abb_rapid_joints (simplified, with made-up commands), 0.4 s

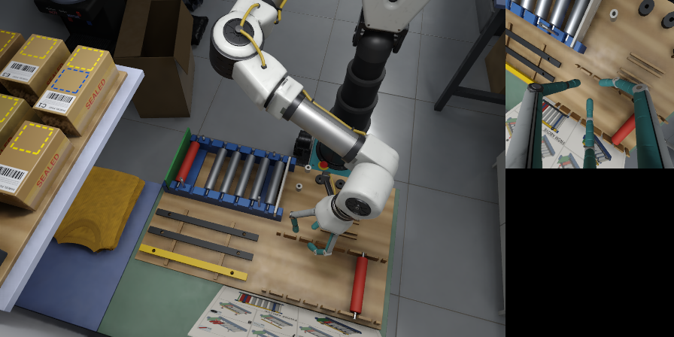R joints 83 19 -104 90 79 -88 -16, 591 -80 885, -1 -25 -97, 2 97 -25, 43, tips 0 -28 199, 24 14 200, -24 14 200. Torso joints 429. Base. Camera 921 -117 1765, -47 -14 -87, -26 96 -2
MoveAbsJ [83.3,19.3,-103.7,90.0,78.6,-88.4,-15.9], v10, fine, tool0;
g_MoveTo 43.2;
Set_thumb [0.0,-28.2,199.4];
Set_index [24.2,14.0,199.8];
Set_middle [-24.2,14.0,199.5];
Set_torso [429.4];
Set_base [0.0,0.0,0.0];

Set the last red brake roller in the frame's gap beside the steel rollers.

MoveAbsJ [79.1,6.0,-99.5,69.2,80.6,-79.8,-23.7], v300, fine, tool0;
g_MoveTo 43.5;
Set_thumb [0.0,-27.6,200.2];
Set_index [24.3,14.5,199.5];
Set_middle [-24.2,14.1,200.0];
